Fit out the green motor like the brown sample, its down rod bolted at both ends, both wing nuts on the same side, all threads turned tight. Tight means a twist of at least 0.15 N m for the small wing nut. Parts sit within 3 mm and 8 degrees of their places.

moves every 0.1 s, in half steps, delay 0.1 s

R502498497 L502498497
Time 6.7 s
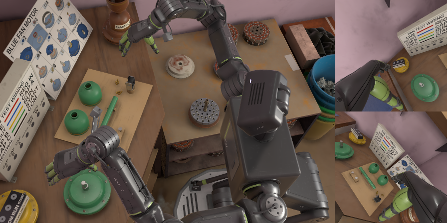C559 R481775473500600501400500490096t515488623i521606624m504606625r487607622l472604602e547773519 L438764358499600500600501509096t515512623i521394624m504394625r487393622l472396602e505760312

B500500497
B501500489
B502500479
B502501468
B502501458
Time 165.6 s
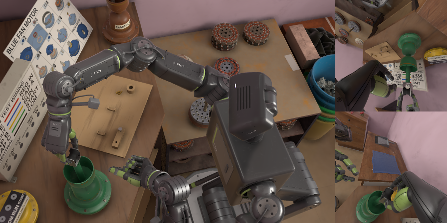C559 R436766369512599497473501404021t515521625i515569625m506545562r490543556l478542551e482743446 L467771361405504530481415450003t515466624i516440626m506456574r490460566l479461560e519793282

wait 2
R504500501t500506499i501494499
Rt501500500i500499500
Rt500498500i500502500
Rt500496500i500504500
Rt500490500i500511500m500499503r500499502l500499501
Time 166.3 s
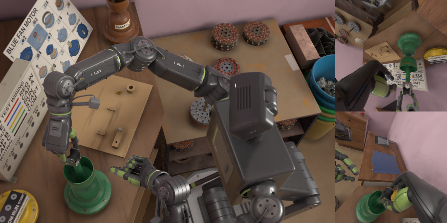C559 R436766369512599497473501404024t515519625i515571625m506545562r490543556l478542551e482743446 L467771361405504530481415450003t515466624i516440626m506456574r490460566l479461560e519793282

Rt500489500i500513500m500499506r500498504l501498505
Rt500494500r500499503l500499503
Rt500499500i500503500m500500506r500499506l501499505
Ri500499500m500500506l500500503
Rt500501500r500499505l500500502
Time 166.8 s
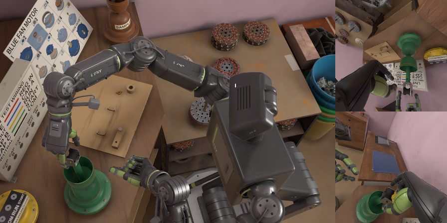C559 R436766369512599497473501404039t515510625i515584625m506544570r490541562l478540556e482744446 L467771361405504530481415450003t515466624i516440626m506456574r490460566l479461560e519793282

Rm500500503r500500502l500500502
Rr500500502
R502496501
R502494501l501499501
R503486500
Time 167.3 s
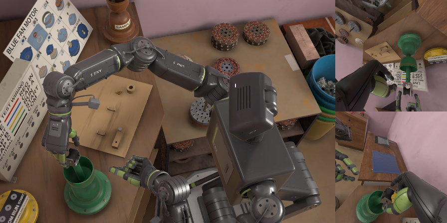C559 R436766369512599497473501404037t515511625i515583625m506544574r490540566l478540559e482743446 L467771361405504530481415450003t515466624i516440626m506456574r490460566l479461560e519793282

R503476500
R504468505
R506464515
R510468530500498500500
R516478548499498502500
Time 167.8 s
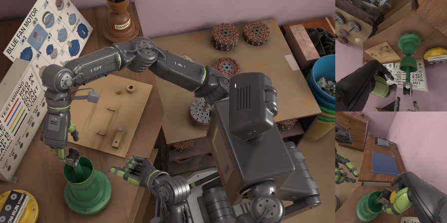C559 R437758372512599498474501404037t515511625i515583625m506544574r490540566l479539559e484741445 L467771361405504530481415450003t515466624i516440626m506456574r490460566l479461560e519793282

R524498564499494504500
R530522576498486509500
R532548580496474515500
R534568577496464522500
R534582570494456528500
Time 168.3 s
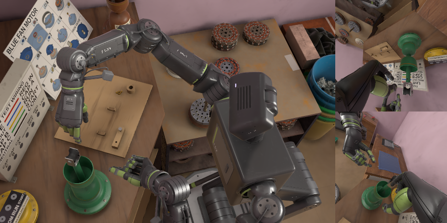C559 R444767392501600496492496400037t515511625i515583625m506544574r490540566l479539559e487747471 L467771361405504530481415450003t515466624i516440626m506456574r490460566l479461560e519793282

R535592563493448532500
R536600558493442535500
R537602557492440537500
R536596558490446535500
R535590560487454536500
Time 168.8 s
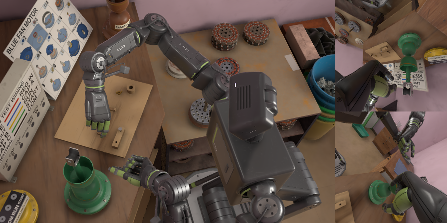C559 R452794408474595481545495411037t515511625i515583625m506544574r490540566l479539559e495768495 L467771361405505530481415450003t515466624i516440626m506456574r490460566l479461560e519793282

R535584560486462535500
R535578560484472533500
R535568560481482534500
R535562560478490531500
R534560557478492528500
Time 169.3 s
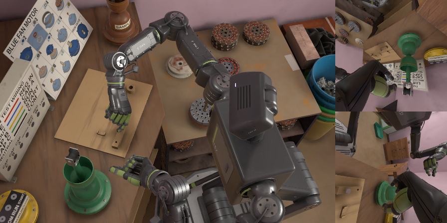C559 R460815424452577458565499424037t515511625i515583625m506544574r490540566l479539559e518782513 L467771361405505530481415451003t515466624i516440626m506456574r490460566l479461560e519793282

R533558556478494528500
R529550550480496525500
R524540541483496522500
R518530532487496517500e548508507
R511520521491498511500e530508503
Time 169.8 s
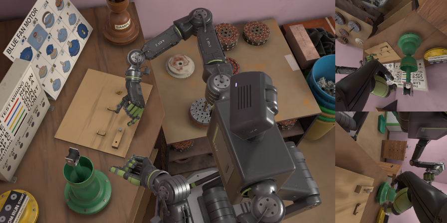C559 R467827436440556443568500427037t515511625i515583625m506544574r490540566l479539559e539785519 L467771361405504530481415451003t515466624i516440626m506456574r490460566l479461560e519793282

R507512511495498506500e516506499
hold
hold
hold
hold
hold
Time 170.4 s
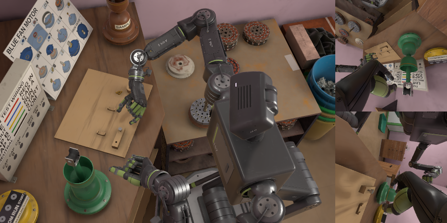C559 R467829438439553442569500427037t515511625i515583625m506544574r490540566l479539559e541786519 L467771361405504530481415451003t515466624i516440626m506456574r490460566l479461560e519793282

hold
R501498496
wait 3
B500500497
B500500488
B500500475
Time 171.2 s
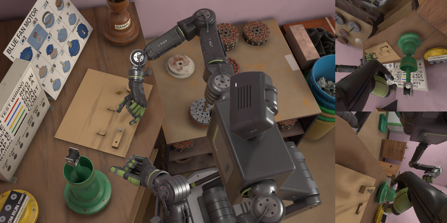C559 R467829438438553442568500427037t515511625i515583625m506544574r490540566l479539559e543786520 L467771362405504530480415451003t515466624i516440626m506456574r490460566l479461560e518793282

B500500462
B500500451
R501498498 B500500441
B500500434
B500500429
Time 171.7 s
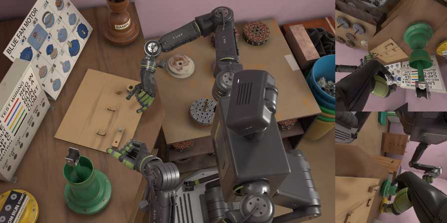C559 R478829456429553454554500416037t515511625i515583625m506544574r490540566l479539559e569786523 L464771382412505547472415455003t515466624i516440626m506456574r490460566l479461560e498793295

B500500426
B500500425
B500500428
B500500432
B500500439
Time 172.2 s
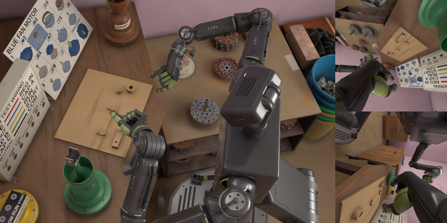C559 R500829480419553475529500404037t515511625i515583625m506544574r490540566l479539559e606786520 L466771412428505569461415464003t515466624i516440626m506456574r490460566l479461560e475793320

B500500447
B500500458
B500500470
B500500483
hold
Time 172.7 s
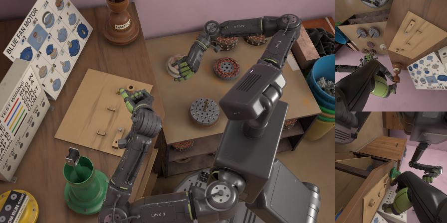C559 R516829491416553489513500401037t515511625i515583625m506544574r490540566l479539559e624786514 L471771430440504580455415471003t515466624i516440626m506456574r490460566l479461560e466793335

hold
hold
hold
hold
Rt500508500i500491500 L501494506501496493500t500503500i500497500
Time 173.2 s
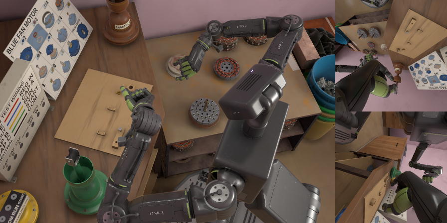C559 R516829492416553489512500401037t515511625i515583625m506544574r490540566l479539559e624786514 L471771430441504580455415472003t515466624i516440626m506456574r490460566l479461560e466793335

Rt500511500i500488500 L499490514499492482500
Rt500510500i500488500 L499484527499488469500t500502500
Rt500509500i500494500 L495480539499482456500
Rt500503500i500495500 L492480552497474445500
Rt500504500i500497500 L493482561497466435500
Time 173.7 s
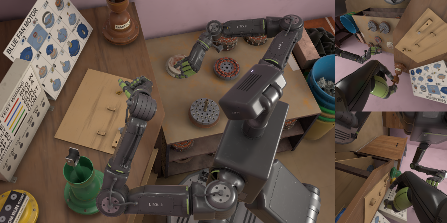C559 R516829492416553490512500401017t515524625i515569626m506544574r490540566l479539559e624786514 L470768440435528571434434464007t515469624i516438626m506456574r490460566l479461560e465786349

Rt501509498i502489498m500500499r500500499l500500499 L494492566494460429500e511460577
Rt500502500i500499500m500500501r501500500l500500501 L493502568492456428500e514456567
Rm500500501r501500500l500500501 L491516567493450431500e516470561
Rr500500501 L490532565492446435500
Rt500499500r499500500 L488550561491444440500
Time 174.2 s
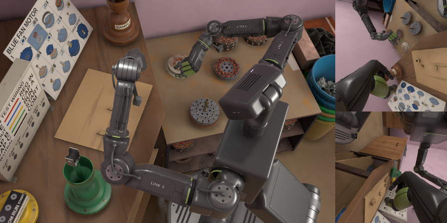C559 R516829492416553490512500401013t515527625i515566626m506544575r491540566l479539560e624785514 L468773458445574539427479435007t515469624i516438626m506456574r490460566l479461560e470777368

L485566562491440443500
L485578559492438448500e519516548
L484588556492436451500e514504531
L481596551495436458500e509496517
L478602548497436465500e509490515
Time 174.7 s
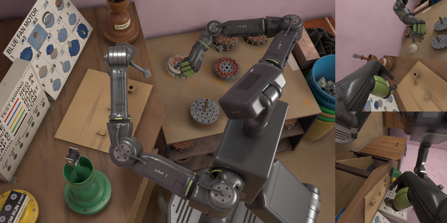C559 R516829492416553490512500401013t515527625i515567626m506544575r490540566l478539560e624786514 L465796473476597506471499404007t515469624i516438626m506456574r490460566l479461560e474779379

L475606542499440469500e509492517
L476604537502446474500e511496516
L480604530502454481500e512510520
L484600521503464487500e510530523
L491594511502476491500
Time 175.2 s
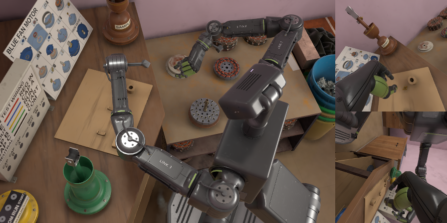C559 R516829492416553490512500401013t515527625i515567626m506544575r490540566l478539560e624786514 L460825483498600499518500402007t515469624i516438626m506456574r490460566l479461560e477781385

L494582505501486496500
L499568502501494498500
L501552498
L502536497
L502524497
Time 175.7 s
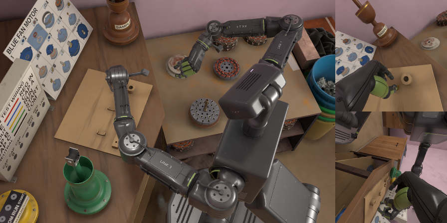C559 R516829492416553489512500401013t515527625i515567626m506544575r490540566l478539560e624786514 L459843484500600500525500403007t515469624i516438626m506456574r490460566l479461560e478790386

hold
L500500497
hold
hold
L501502496
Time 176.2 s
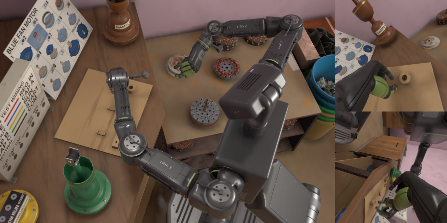C559 R516829492416553489512500401013t515527625i515567626m506544575r490540566l478539560e624786514 L459844484500600500525500403007t515469624i516438626m506456574r490460566l479461560e479791386

L498508496500502500500
L495516494
L496520495500502500500
L498520493
L501514496
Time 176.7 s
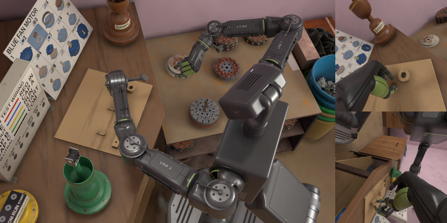C559 R516829492416553489512500401013t515527625i515567626m506544575r490540566l478539560e624786514 L458849484500600500523500403007t515469624i516438626m506456574r490460566l479461560e479794386

L500508497
L501506498
hold
hold
hold
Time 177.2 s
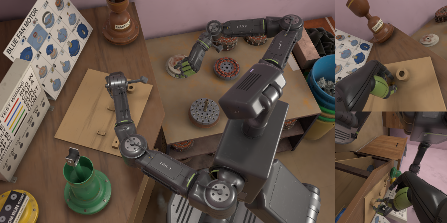C559 R516829492416553489512500401013t515527625i515567626m506544575r490540566l478539560e624786514 L458851484500600500523500403007t515469624i516438626m506456574r490460566l479461560e479795386

Lt500495500i500505500
hold
Lt500495500i500506500
Lt500496500i501506500
Lt500496500i501506500
Lt500496500i501505499
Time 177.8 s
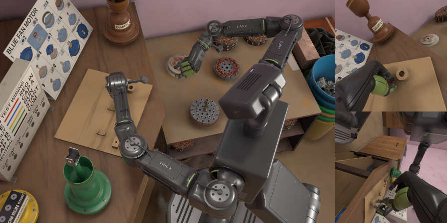C559 R516829492416553489512500401013t515527625i515567626m506544575r490540566l478539560e624786514 L458851484500600500523500403000t515462624i516445626m506456574r490460566l479461560e479795386

Lt500498499
Lt501494497i501507497m500500498r500499499l500499498
Lt501493497i501508497m500500497r500500497l501500497
Lm500500497l501500497
Lt501493498m500500497r500500497l501500497
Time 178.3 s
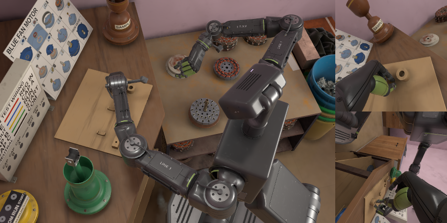C559 R516829492416553489512500401013t515527625i515567626m506544575r490540566l478539560e624786514 L457851484500600500523500403000t515462624i516447625m506456572r490460563l479461557e479795386

L501494498m500500497r500500497
L501492498m500500497r500500497l500500498
L501482498m500500497r500500497l500500498
L501470498
L500456497500498500500m500500497r499499499l500499498
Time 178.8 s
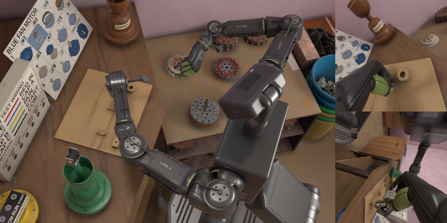C559 R516829492416553489512500401013t515527625i515567626m506544575r490540566l478539560e624786514 L458848484500600500523500403000t515462624i516447625m506456567r491460559l479461554e479794386

L501442496
L501428496502500501500
L502416494502504504500m500499499r500499499l500499499
L501406488501510508500
L500400480500518513500
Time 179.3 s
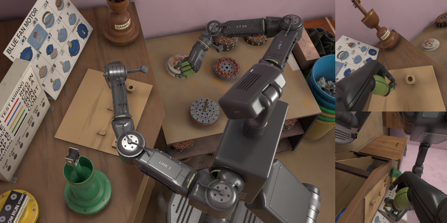C559 R516829492416553489512500401013t515527625i515567626m506544575r490540566l478539560e624786514 L457828483497600501520501402000t515462624i516447625m506455565r490459558l478459552e476784384

L499396472502526520500e486442472
L503394464503534525500
L503390457504540531500
L504390452504544534500
L503394447505546539500
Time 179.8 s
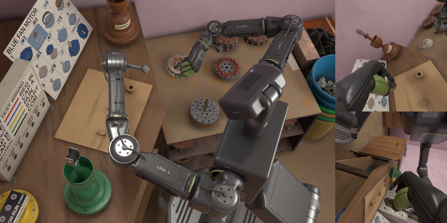C559 R516829492416553489512500401013t515527625i515567626m506544575r490540566l478539560e624786514 L457798473472596509486505401000t515462624i516447625m506455564r490459558l478459552e472770372

L506400444504550546500e488460440
L509408439504552551500e490464434
L513420434504552554500e490476429
L515438431505554559500
L517456429505552562500
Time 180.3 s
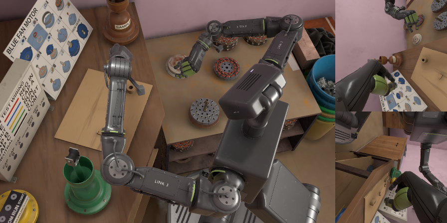C559 R516829492416553489512500401013t515527625i515567626m506544575r490540566l478539560e624785514 L458774457439571536441490420000t515462624i516447625m506455564r490459558l478459552e468763352

L521480430504550564500
L525498431504550566500
L527518432503546565500
L530534435503544565500e505538408
L530542442502538560500e511536415
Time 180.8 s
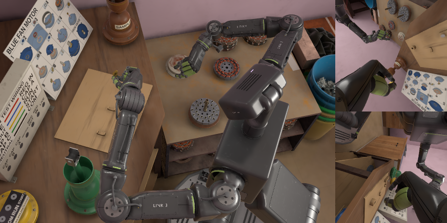C559 R516829491416553489512500401013t515527625i515567626m506544575r490540566l478539560e624786514 L465774440432526568430450449000t515462624i516447625m506455564r490459558l478459552e468771327

L526544450501532551500
L522540462499524540500
L515528474500516526500
L508514486502510514500
L502504494
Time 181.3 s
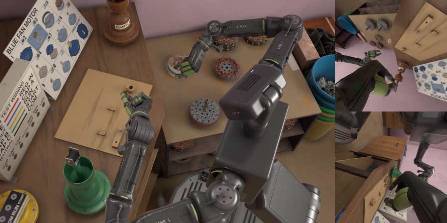C559 R516829491416553489512500401013t515527625i515567626m506544575r490540566l478539560e624786514 L470782432442503581442428461000t515462624i516447625m506455564r490459558l478459552e471778314

L500500497499500502500
hold
hold
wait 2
L498500496
hold
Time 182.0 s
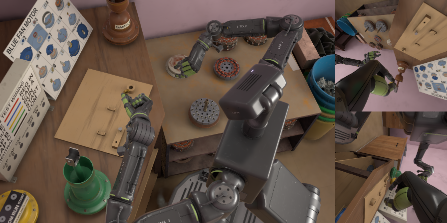C559 R516829492416553489512500401013t515527625i515567626m506544575r490540566l478539560e624786514 L470782432442503581442428462000t515462624i516447625m506455564r490459558l478459552e471778314

L500500497
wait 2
B500500503
B500500512
B500500525
B500500538
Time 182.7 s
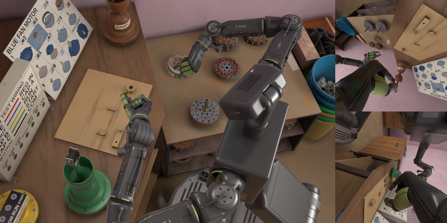C559 R514829490416553487515500401013t515527625i515567626m506544575r490540566l478539560e619786515 L469783429440503580443428460000t515462624i516447625m506455564r490459558l478459552e474778310

B500500549
B500500558
B500500565
B500500571
B500500574
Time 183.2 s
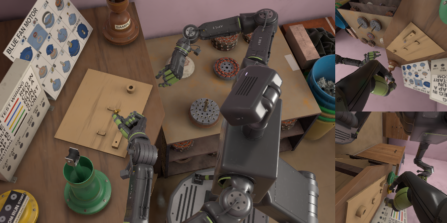C559 R494829475421553470535500406013t515527625i515567626m506544575r490540566l478539560e589786522 L463783406424503565453428449000t515462624i516447625m506455564r490459558l478459552e494778289

B500500574
B500500573
B500500569
B500500562
B500500553
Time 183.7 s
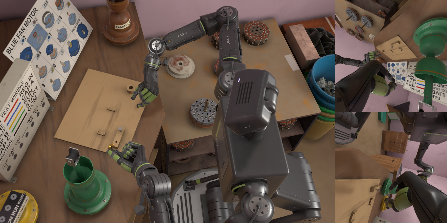C559 R473829450432553449560500420013t515527625i515567626m506544575r490540566l478539560e553786522 L463783375409503542469428438000t515462624i516447625m506455564r490459558l478459552e524778272

B500500544
B500500533
B500500520
hold
hold
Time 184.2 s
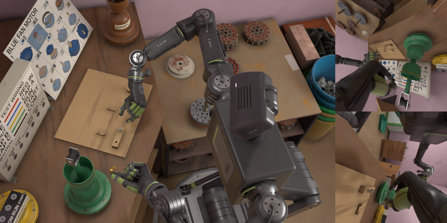C559 R467829436439553441570500428013t515527625i515567626m506544575r490540566l478539560e539786519 L466783361405503530477428435000t515462624i516447625m506455564r490459558l478459552e537778267

R501500498 B500500500
R500506497
R498516496
R495528494
R492538494500502500500
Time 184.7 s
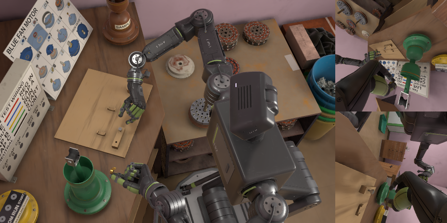C559 R466831436439553441570500428013t515527625i515567626m506544575r490540566l478539560e537785518 L466783361405503530477428435000t515462624i516447625m506455564r490459558l478459552e537778267

R492532494
R496520495
R500510497
hold
hold
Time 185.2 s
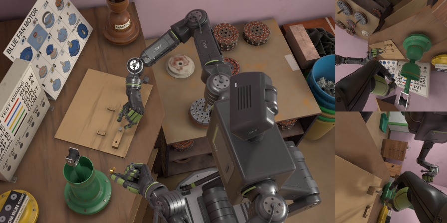C559 R464838435439553442569500428013t515527625i515567626m506544575r490540566l478539560e534785518 L466783361405503530477428435000t515462624i516447625m506455564r490459558l478459552e537778267

hold
R500500497
R498506496
R498514493502500501500
R495520491
R495524491
